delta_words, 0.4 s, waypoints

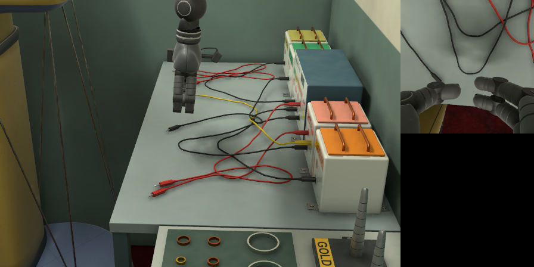R -43 578 1379, -8 100 0, -1 0 -100, 19, tips 0 -22 158, 15 20 160, -15 20 159. Base. Camera 682, 0 43 90, 100 0 0

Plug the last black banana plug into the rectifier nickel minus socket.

R left 43 down 21 away 45 ccw 38 open 1t500499500i500501500m500500500 B500500500
